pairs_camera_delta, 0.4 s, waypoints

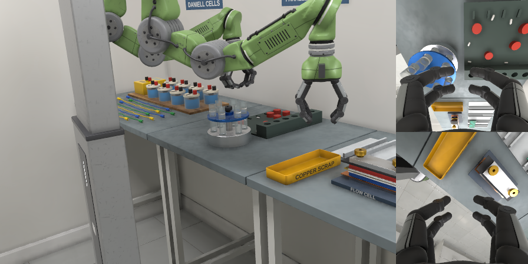R 302 -39 1101, 7 95 29, 97 0 -25, 42, tips 19 -28 146, 18 29 146, -18 29 147, -18 -29 147. L 156 -161 1665, 16 98 13, 86 -20 47, 25, tips 18 20 130, 18 -21 131, -18 -20 131, -18 21 131. Base. Camera 508, -8 -95 -29

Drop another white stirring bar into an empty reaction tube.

R: grip=+1 thumb thumb_x=+0 thumb_y=+1 thumb_z=+0 index index_x=+0 index_y=+0 index_z=+0 middle middle_x=+0 middle_y=+0 middle_z=+0 ring ring_x=+0 ring_y=+0 ring_z=+0 | L: position x=+18 y=+49 z=+27 rotation rx=-5.0 ry=+16.5 rz=+1.5 thumb thumb_x=+0 thumb_y=+1 thumb_z=+1 index index_x=+0 index_y=+1 index_z=+0 middle middle_x=+0 middle_y=+0 middle_z=+1 ring ring_x=+0 ring_y=+0 ring_z=+0 | base forward=+0 left=+0 turn_left=+0.0
